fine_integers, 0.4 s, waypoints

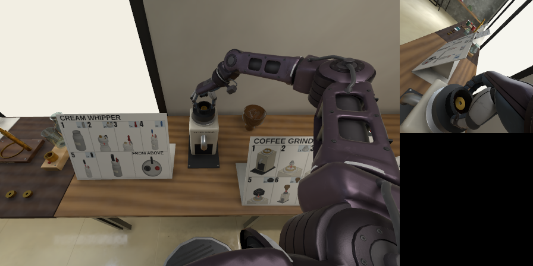R 562 -226 273, 0 -1 -100, 51 86 -1, 50, tips 14 8 104, 20 71 105, 5 71 105, -8 35 47, -18 35 43. Base. Head -22 51. Camera 122 -32 702, 58 -23 -78, -37 -93 0
56151,-22566,27298,-8287,-30292,151,5017,1431,834,10444,2027,7142,10534,515,7080,10502,-813,3489,4745,-1821,3469,4309,0,0,0,-3812,8938

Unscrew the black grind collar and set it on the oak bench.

56131,-22393,27422,-578,-31416,44,3528,1396,4326,9541,1877,5406,10333,522,5475,10203,-910,3621,4712,-1804,3511,4264,2,2,0,-3808,8938
